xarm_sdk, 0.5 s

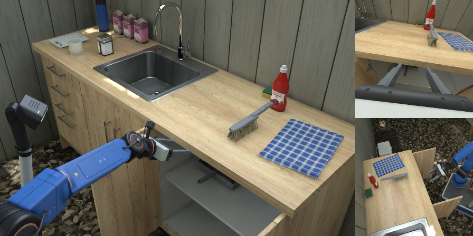R 586 424 929, 59 64 -49, 73 -69 -1, 81. Camera 633 -709 1824, -4 83 -55, 100 4 -1
arm.set_servo_cartesian([585.9, 424.2, 929.3, -179.4, -60.4, 46.2])
arm.set_gripper_position(536)

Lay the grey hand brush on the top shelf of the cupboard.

arm.set_servo_cartesian([662.9, 448.0, 1021.4, -179.7, -62.2, 46.5])
arm.set_gripper_position(556)
